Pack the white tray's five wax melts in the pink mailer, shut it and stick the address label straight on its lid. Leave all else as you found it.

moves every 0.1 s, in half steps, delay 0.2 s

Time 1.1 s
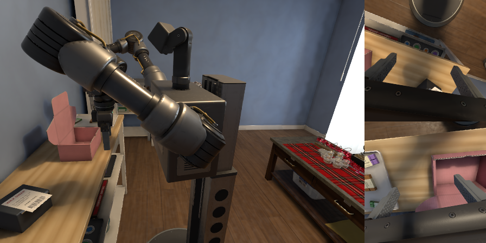C521 R378586526500600500530500405110e433497551 L437586420500600500530500405110e441499360

hold
B500500498
B500500494
B500500487
B500500480
B500500474
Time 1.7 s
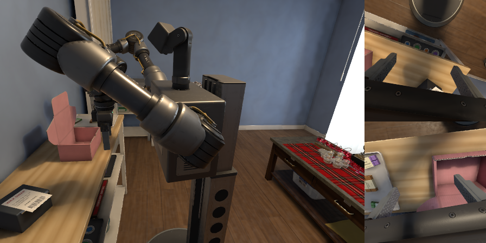C521 R379586528500600500529500404110e434497552 L436586421500600500529500404110e440499360

R501500503 B500500468
B500500463
B500500457
R502500501 B500500452
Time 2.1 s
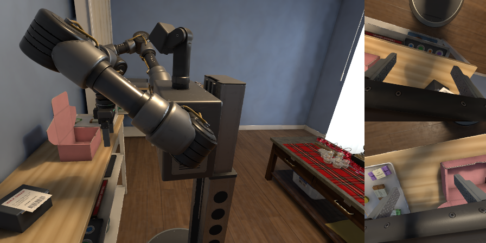C521 R389586541500600500519500402110e447497560 L435586429500600500519500402110e433499368

B500500445
L501500503 B500500441
R502500501 B500500436
B500500433
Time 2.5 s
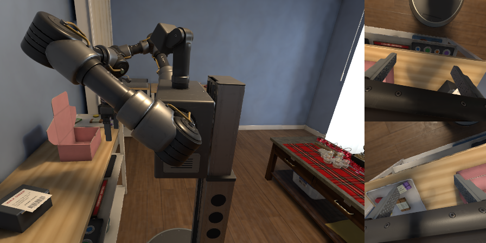C521 R408586559500600500503500400110e468497569 L436586442500600500503500400110e424499382

R502498501 B500500428
B500500425
B500500423
B500500420
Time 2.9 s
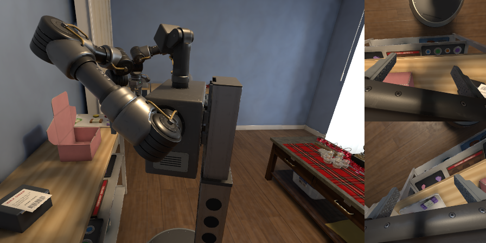C521 R433586577500600500485500401110e490497574 L438586456500600500485500401110e417499397

B500500417
B500500416
B500500415
B500500414
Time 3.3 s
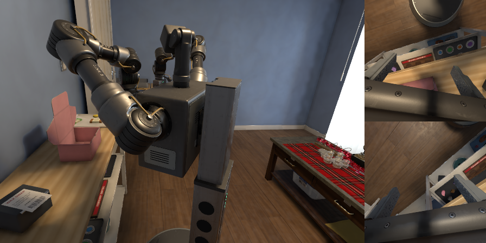C521 R470586592500600500462500408110e524497576 L446586474500600500462500408110e411499421

B500500414
B500500413
B500500416
B500500417
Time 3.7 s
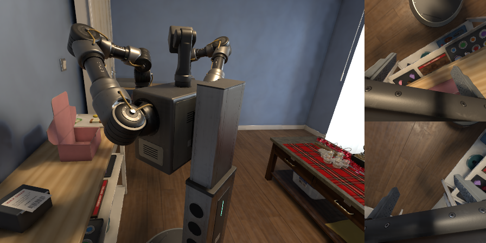C521 R512586598500600500439500421110e560497569 L459586490500600500439500421110e411499448

B500500418
B500500420
B500500423
B500500425
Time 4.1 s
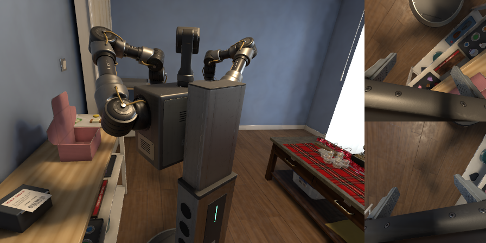C521 R553586594500600500422500438110e592497554 L474586502500600500422500438110e418499473

B500500429
B500500434
B500500439
B500500442
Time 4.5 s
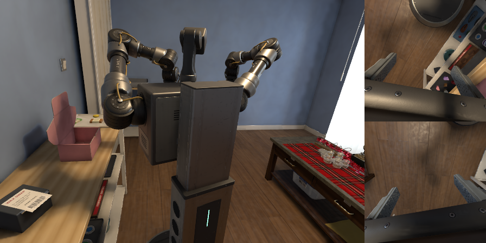C521 R587586582499600500410500456110e617497533 L490586509500600500410500457110e430499494

R498500499 B500500448
B500500453
B500500460
R497498501 B500500465
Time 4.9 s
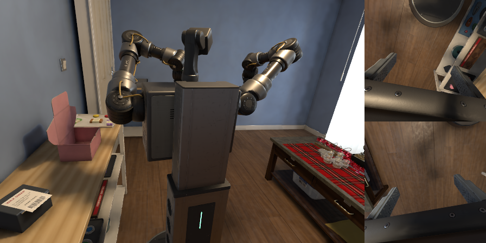C521 R611586567500600500404500472110e633497514 L503586512500600500404500472110e441499508

B500500470
B500500477
R498500499 L498500499 B500500483
R496500501 B500500489
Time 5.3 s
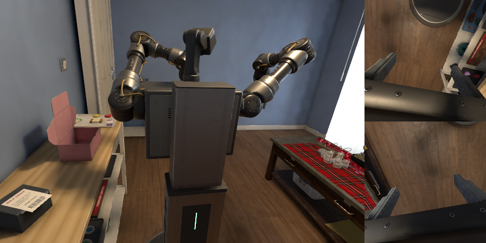C521 R624586557500600500402500483110e642497499 L511586513500600500402500483110e451499516

hold
B505500500
B514500501
L499500504 B524500500
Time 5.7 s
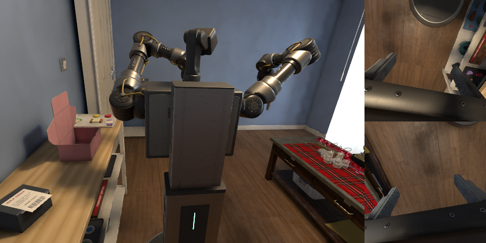C521 R626586555500600500401500485110e643497497 L513586513500600500401500485110e453499518

B533500500
B542500500
B550500500
B556500499
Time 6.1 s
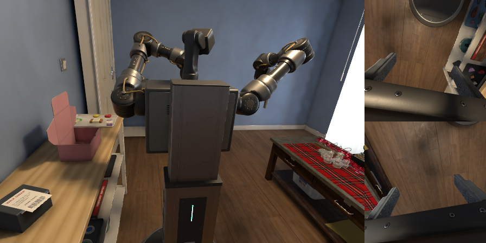C521 R624586568500600500401500485110e641497510 L511586527500600500401500485110e450499532

R499500502 B562500499
B565500499
B569500499
B570500499
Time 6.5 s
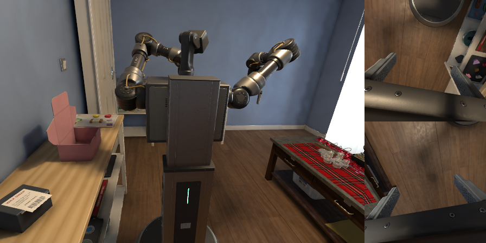C521 R620586594500600500401500485110e637497536 L507586552500600500401500485110e447499557

B569500499
B566500500
B563500500
B558500499
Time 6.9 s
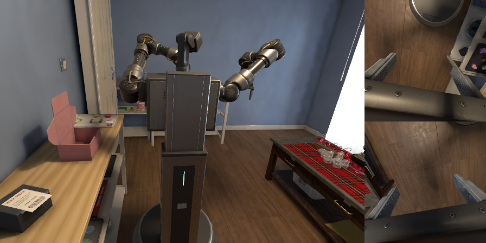C521 R617586620500600500401500485110e634497558 L503586579500600500401500485110e443499580

B553500499
B545500500
B538500500
B528500499
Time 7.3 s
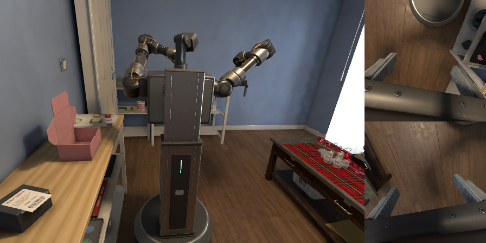C521 R613586646500600500401500485110e629497588 L499586605500600500401500485110e439499610

B518500500
L500498494 B508500500
B502500502
B500500507
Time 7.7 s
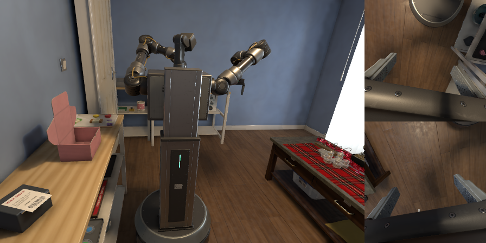C521 R612586655500600500401500485110e628497595 L498586614500600500401500485110e438499618

B500500514
B499500521
R497500503 B499500527
B500500533
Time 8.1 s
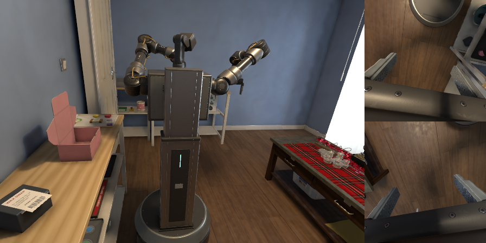C521 R607586658500600500402500482110e626497600 L495586613500600500402500482110e435499616

R498498499 B500500538
L498500499 B500500544
B500500549
B500500554
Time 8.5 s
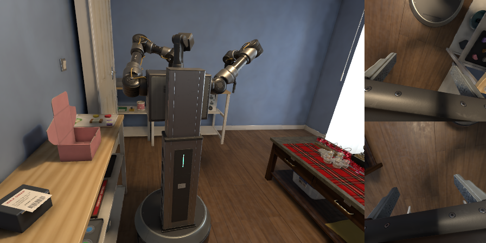C521 R593586669500600500404500471110e617497614 L486586612500600500404500471110e426499608

B500500558
R498498499 B500500564
B500500567
L498500499 B500500571
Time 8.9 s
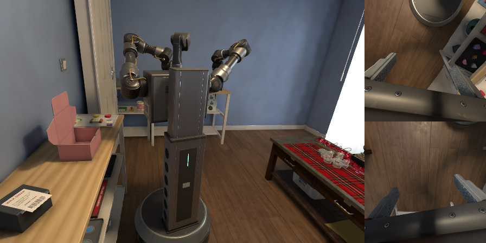C521 R568586684500600500411500455110e601497634 L473586608500600500411500455110e414499594

R498500499 B500500575
B500500578
B500500581
B500500583
